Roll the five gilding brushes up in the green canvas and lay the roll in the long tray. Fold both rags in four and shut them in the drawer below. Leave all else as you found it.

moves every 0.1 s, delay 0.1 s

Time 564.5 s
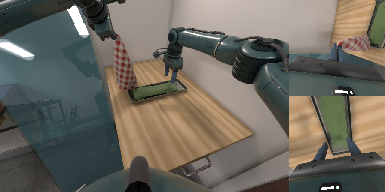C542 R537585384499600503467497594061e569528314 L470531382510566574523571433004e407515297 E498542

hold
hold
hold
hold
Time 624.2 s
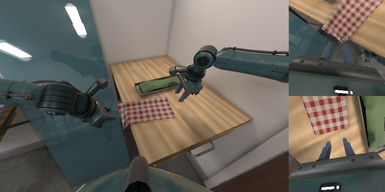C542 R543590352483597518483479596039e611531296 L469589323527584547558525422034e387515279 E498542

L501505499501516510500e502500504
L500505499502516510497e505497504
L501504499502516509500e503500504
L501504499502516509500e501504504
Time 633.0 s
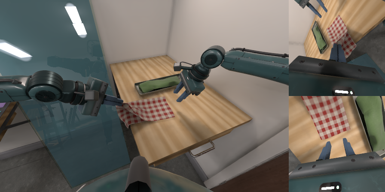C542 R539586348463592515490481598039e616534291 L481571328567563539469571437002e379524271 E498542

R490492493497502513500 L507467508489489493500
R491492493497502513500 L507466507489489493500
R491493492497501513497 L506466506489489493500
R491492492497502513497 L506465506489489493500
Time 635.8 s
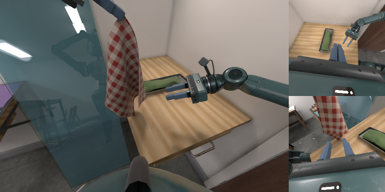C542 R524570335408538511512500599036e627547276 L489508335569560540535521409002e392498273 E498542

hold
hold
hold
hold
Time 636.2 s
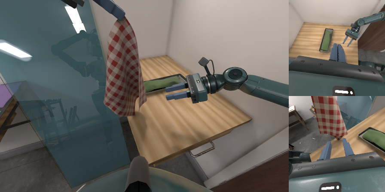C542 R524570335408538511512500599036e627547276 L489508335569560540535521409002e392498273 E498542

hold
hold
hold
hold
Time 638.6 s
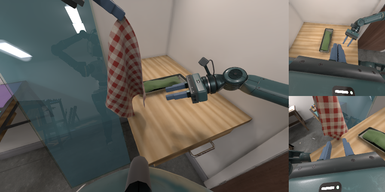C542 R524570335408538511512500599036e627547276 L489508335569560540535521409002e392498273 E498542

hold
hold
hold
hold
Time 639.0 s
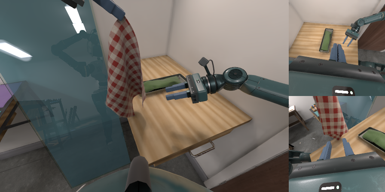C542 R524570335408538511512500599036e627547276 L489508335569560540535521409002e392498273 E498542

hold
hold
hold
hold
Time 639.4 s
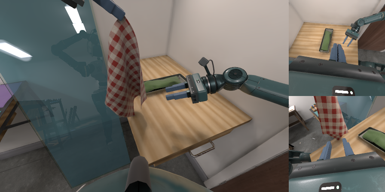C542 R524570335408538511512500599036e627547276 L489508335569560540535521409002e392498273 E498542

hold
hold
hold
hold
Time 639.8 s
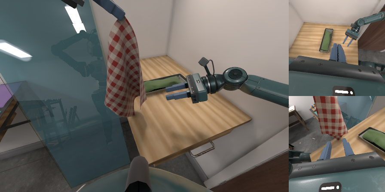C542 R524570335408538511512500599036e627547276 L489508335569560540535521409002e392498273 E498542

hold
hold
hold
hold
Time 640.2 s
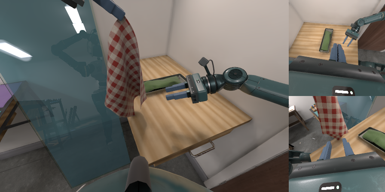C542 R524570335408538511512500599036e627547276 L489508335569560540535521409002e392498273 E498542

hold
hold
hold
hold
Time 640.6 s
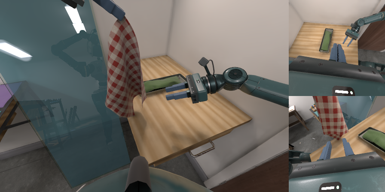C542 R524570335408538511512500599036e627547276 L489508335569560540535521409002e392498273 E498542

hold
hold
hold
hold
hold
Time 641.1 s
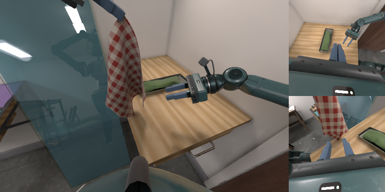C542 R524570335408538511512500599036e627547276 L489508335569560540535521409002e392498273 E498542

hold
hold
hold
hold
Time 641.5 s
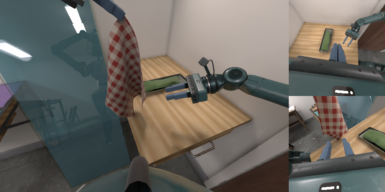C542 R524570335408538511512500599036e627547276 L489508335569560540535521409002e392498273 E498542

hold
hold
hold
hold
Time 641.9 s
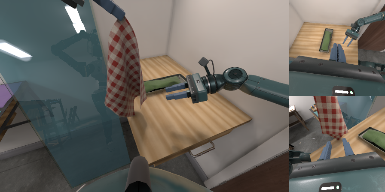C542 R524570335408538511512500599036e627547276 L489508335569560540535521409002e392498273 E498542

R499500500500500501500 L499500500500497500500
R498500500 L498500500500493500500
R497500501501500501500 L497500500500489500500
R496500501501499502500 L497500500500487499500
R496500501 L497500499500486500500
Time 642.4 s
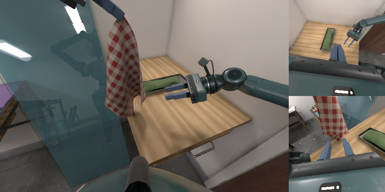C542 R523570336407536511512500599036e626548277 L488508335564560548545521413002e392495270 E498542

R496501501500500502500 L496500499500485500500
R496500501 L496499499500485500500e506483486
R495500501500500502500 L496499499500485500500e507483486
R495500502 L495500499500485500500e509483487
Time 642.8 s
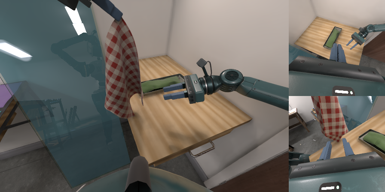C542 R521570336407534511512500599036e625549278 L486508335553560560562521425002e394489264 E498542

R496501502500500502500 L495500499500485500500e509485490
R496500502 L495500499500485500500e509489495
R496500501500500502500 L496500499500485501500e508493499
R496500501 L496501499500485501500e508495503
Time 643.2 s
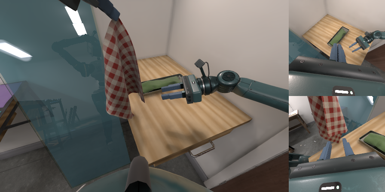C542 R519571337406532511511500599036e624550279 L484508334539560570577521440002e397484262 E498542

R496500501501500502500 L495500498500485500500e508495504
R495500501501499502500 L495500498500485500500e509495505
R495500501500499502500 L496500499500485500500e510495506
R496500502500500502500 L496500500500486500500
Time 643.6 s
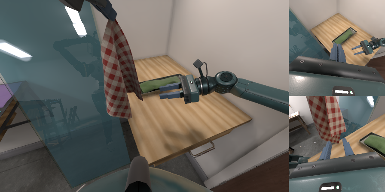C542 R517570337405529510511500599036e624551280 L482508334525560576587521456002e400483263 E498542

R496500502 L496499500500485500500
R496500501500500501500 L496499499500485500500e515491503
R496500501500500502500 L496500499500485500500e514494508
R496500501 L495500500500486500500
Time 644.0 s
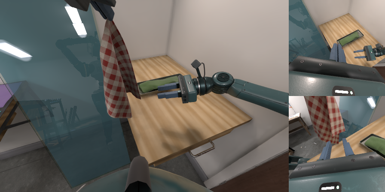C542 R516570338404527510511500599036e623553281 L481507334508560580595521475002e406479265 E498542

R496500501500500502500 L496500500500486500500
R496500501 L496500499500485500500
R496501502501500502500e496509502 L496500498500485500500
R495500502501500502500e496509502 L495500498500485501500e517494504
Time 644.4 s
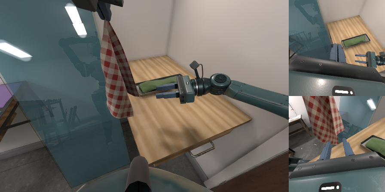C542 R514571338404524510511500599036e621555282 L479508333489560579598520498002e415475266 E498542

R495501501500500502500 L495500498500485500500e516498509
R496500501500500502500 L496500499500485500500e516498508
R496500501 L496500499500486500500
R497499501500499501500 L497500498500489501500
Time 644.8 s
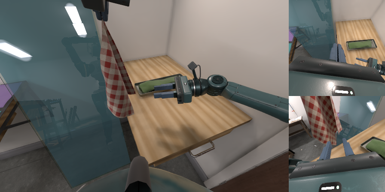C542 R512571339403521510510500599036e620557283 L477508333472560575596520519002e422474269 E498542

R498500501 L498500499500492500500
R499500500500500501500 L499500500500495500500
hold
R500500500
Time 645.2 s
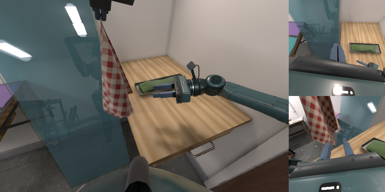C542 R511571339403520510510500600036e620558283 L476508332464560572593521529002e425473269 E498542

hold
hold
hold
hold
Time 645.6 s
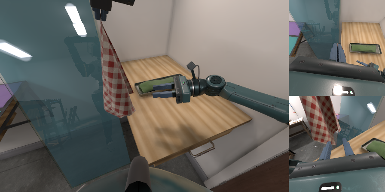C542 R511571339403520510510500600036e620558283 L476508332464560572593521529002e425473269 E498542

hold
hold
hold
hold
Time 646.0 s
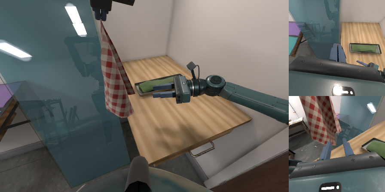C542 R511571339403520510510500600036e620558283 L476508332465560572593521529002e425473269 E498542

hold
hold
hold
hold
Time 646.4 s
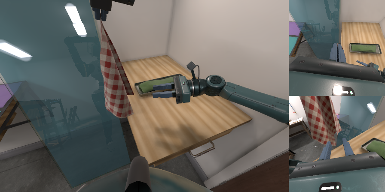C542 R511571339403520510510500600036e620558283 L476508332465560572593521529002e425473269 E498542

R495501501500500499497
R489501501500501498496
R482501502500501497500
R477502503500501496500
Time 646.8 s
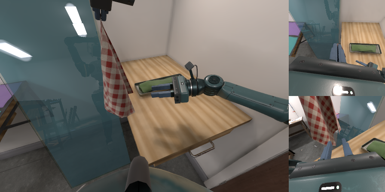C542 R508571340403522510511500599032e618557286 L476508332465560572593521529002e425473269 E498542

R475503504499501495500
R475503504499501495500
R476503504
R476505503500500498497
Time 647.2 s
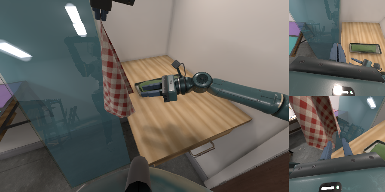C542 R498572341405528511512500599032e611554294 L476508332464560572593521529002e425473269 E498542

R476507502
R477506503
R481506502
R486504502
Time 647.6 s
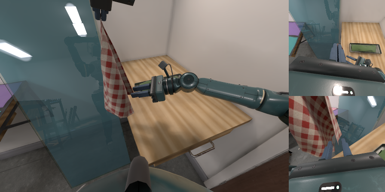C542 R488575342405529511511500599029e604555299 L476508332465560572593521529002e425473269 E498542

R493503501
R498501500
hold
hold
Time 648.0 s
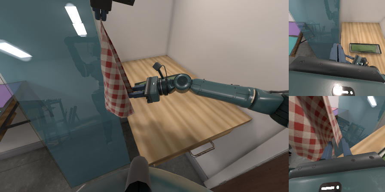C542 R485576343405529511511500599029e603555300 L476508332465560572593521529002e425473269 E498542

hold
hold
hold
hold
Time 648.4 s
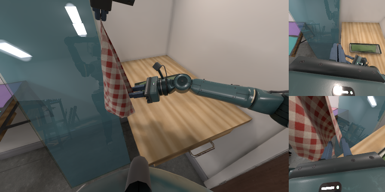C542 R485575343405529511511500599029e603555300 L476508332465560572593521529002e425473269 E498542

hold
R500500500500501500494
hold
hold
R500500500500500500494
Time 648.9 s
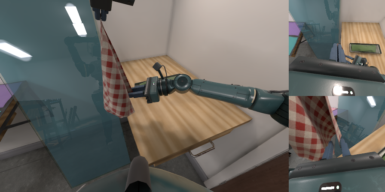C542 R485576343405529512512500599023e603555300 L476508332465560572593521529002e425473269 E498542

hold
R500500500500500500494
hold
R500500500500499500497
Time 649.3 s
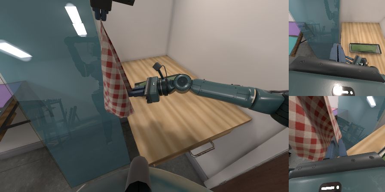C542 R485576343405529512512500599011e603555300 L476508332465560572593521529002e425473269 E498542

hold
R500500500500500500497
hold
hold
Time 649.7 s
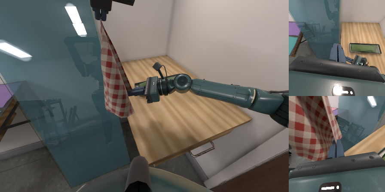C542 R485575343405529511512500599002e603555300 L476508332465560572593521529002e425473269 E498542

hold
hold
R505498499501498498500 L501502498500503499500
R512497498501497496500 L502503495499506499500
R519494496501495494500 L503505493499510498500
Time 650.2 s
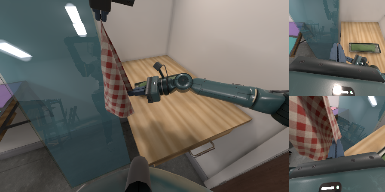C542 R487575342406532510510499600002e604554300 L477508331468561573595520525002e423473269 E498542

R524493494502493492500e512485494 L504506491498513498500
R527492494502492491500e513483493 L504507490498515498500
R527492494502492491500e512484493 L504507490498514497500
R527493494502493492500e512486492 L505507490498514497500
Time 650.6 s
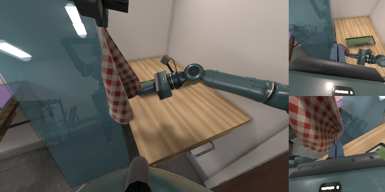C542 R498572340410543501499495600002e610548297 L478511327485563576598517505002e414477268 E498542

R527493494502493492500 L505507490498514497500
R528493494502492491500 L505507489498515497500
R527492495502492491500 L505507489498515498500
R527492495502492492500 L505507489498515498500e480512497
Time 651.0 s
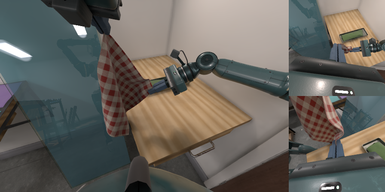C542 R508569337415552494489494599002e613544294 L480513324501565576598514487002e407480268 E498542

R527492494502492492500 L505507489498514497500e480512496
R527493494502492491500 L504507489498514497500
R528492494502493491500 L505508489498515498500
R526490494502494491500 L506507489498515498500
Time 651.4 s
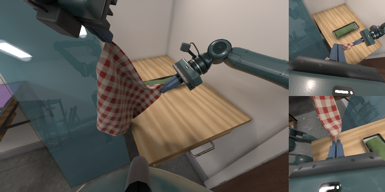C542 R521565335424564486476492597002e617539291 L482517318521567571593510464002e397487266 E498542

R524487493502496490500 L507508488498515498500
R521484493502497489500 L507508488498515499500
R520482493502498488500 L507509489498515500500
R520482493502499488500e502480495 L507509489498514500500
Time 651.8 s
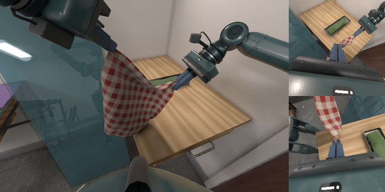C542 R531559332435575485471494595002e618533289 L485520313537568563583507444002e392494267 E498542

R521482493502499488500 L508509488498514499500
R521482492502498489500 L508508487498515499500
R521482493502498489500 L507508488498515499500e492511501
R521481493502498489500 L507508489498515500500
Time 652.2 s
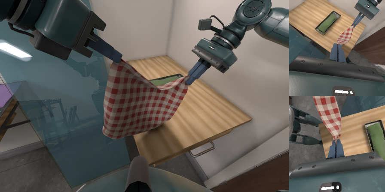C542 R540551329449585487468496595002e619526286 L488524308550569552569505428002e388499268 E498542

R521481493503499489500 L507509488498515500500
R521481493503499488500 L507509487498515499500
R521482493502498488500 L506509487498514499500
R521481493502498489500 L506508487498514499500
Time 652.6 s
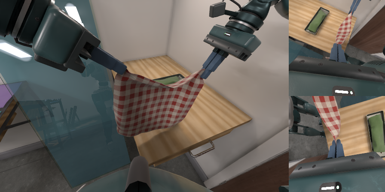C542 R548544326464593489466497594002e619521285 L491528303560570539552502415002e386504270 E498542

R520482493502498489500 L506508488498514500500
R517485494502499491500 L505506490498512500500
R512489496501499493500 L504505493498509500500
R507494498 L502503496499505500500
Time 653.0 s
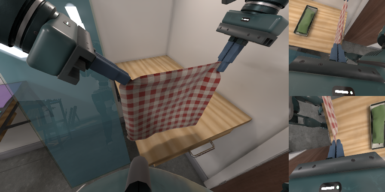C542 R556537323477597492464499593002e619517284 L493531299566571526537500407002e385508272 E498542

L501501499
R500500500
hold
hold
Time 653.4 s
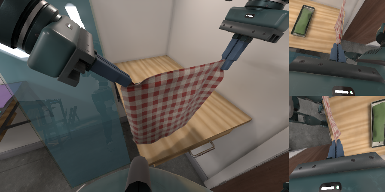C542 R556537323478597491464500593002e619517284 L494531299566571525536500407002e385508273 E498542

hold
hold
hold
hold
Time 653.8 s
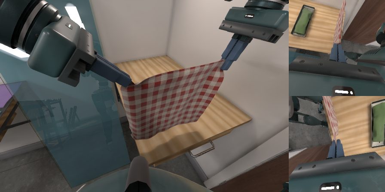C542 R556537323477597491464500593002e619517284 L494531299566571525536500407002e385508273 E498542

hold
hold
hold
hold
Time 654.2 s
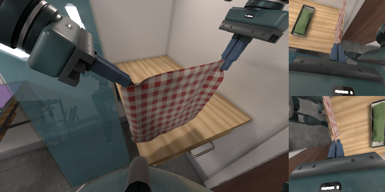C542 R556537323477597491464500593002e619517284 L494531299566571525536500407002e385508273 E498542

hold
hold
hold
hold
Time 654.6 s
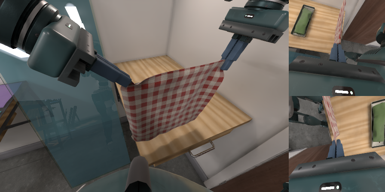C542 R556537323477597491464500593002e619517284 L494531299566571525536500407002e385508273 E498542

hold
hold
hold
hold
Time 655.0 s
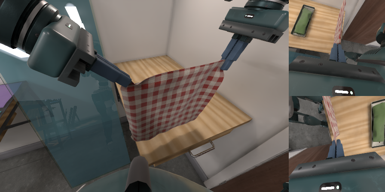C542 R556537323477597491464500593002e619517284 L494531299566571525536500407002e385508273 E498542

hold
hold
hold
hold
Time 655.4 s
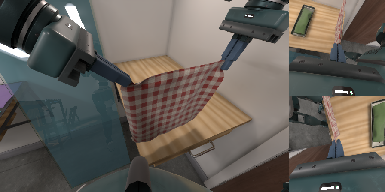C542 R556537323477597491464500593002e619517284 L494531299566571525536500407002e385508273 E498542

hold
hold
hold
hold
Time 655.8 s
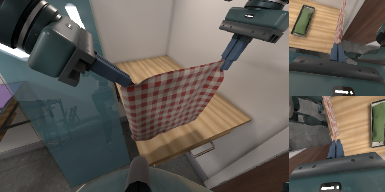C542 R556537323477597491464500593002e619517284 L494531299566571525536500407002e385508273 E498542

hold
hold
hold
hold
